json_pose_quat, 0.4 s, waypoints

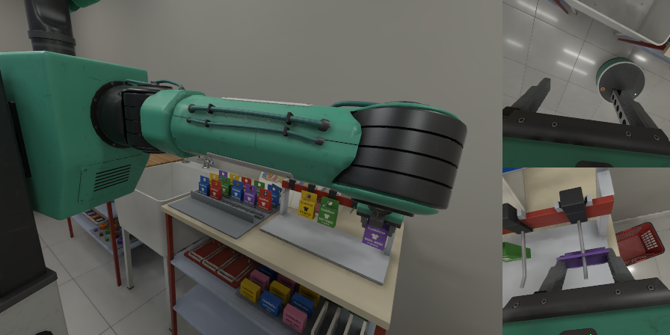R 450 -732 132, 56 -14 -82, -26 -97 -1, 62. L 401 501 376, 0 0 -100, 0 -100 0, 110. Base. Camera -276 -592 481, 89 35 -28, 38 -92 6
{"right": {"position": [0.450, -0.732, 0.132], "rotation": [0.034, 0.945, -0.125, 0.302], "gripper": 0.062}, "left": {"position": [0.401, 0.501, 0.376], "rotation": [0.001, 1.000, 0.000, -0.001], "gripper": 0.110}, "base": [0.000, 0.000, 0.000]}

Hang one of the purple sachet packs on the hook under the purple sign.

{"right": {"position": [0.486, -0.742, 0.127], "rotation": [0.035, 0.944, -0.124, 0.303], "gripper": 0.060}, "left": {"rotation": [0.002, 1.000, 0.000, -0.001]}}
